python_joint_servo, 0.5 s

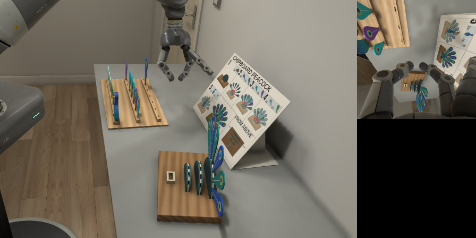R joints -53 43 6 70 -43 84 18, 482 508 207, 17 -17 -97, 92 37 9, 13, tips 0 -19 175, 30 125 157, 0 17 178, -30 125 156. Torso joints 752. Base. Camera 672 -567 694, -12 84 -53, 97 21 11
arm.servo_j([-0.918, 0.750, 0.097, 1.226, -0.742, 1.465, 0.311])
arm.gripper.move(0.013)
arm.move_thumb(0.000, -0.019, 0.175)
arm.move_index(0.030, 0.125, 0.157)
arm.move_middle(0.000, 0.017, 0.178)
arm.move_ring(-0.030, 0.125, 0.156)
torso.move(0.752)
base.move(0.000, 0.000, 0.000)

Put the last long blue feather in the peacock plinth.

arm.servo_j([-0.940, 0.748, 0.220, 1.224, -0.576, 1.285, 0.407])
arm.gripper.move(0.014)
arm.move_thumb(0.000, -0.020, 0.175)
arm.move_ring(-0.030, 0.126, 0.156)
